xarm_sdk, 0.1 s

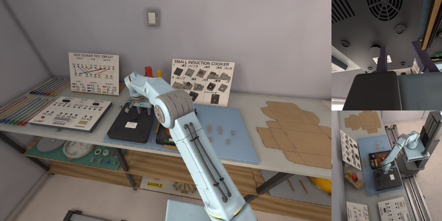R 550 434 91, 0 0 -100, -5 -100 0, 49. Base. Camera 23 198 599, 74 12 -67, 16 -99 0
arm.set_servo_cartesian([550.2, 433.6, 91.0, 179.8, -0.1, -2.6])
arm.set_gripper_position(573)
base.move(0.0, 0.0, 0.0)

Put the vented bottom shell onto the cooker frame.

arm.set_servo_cartesian([537.5, 481.1, 92.0, 179.8, -0.1, -0.6])
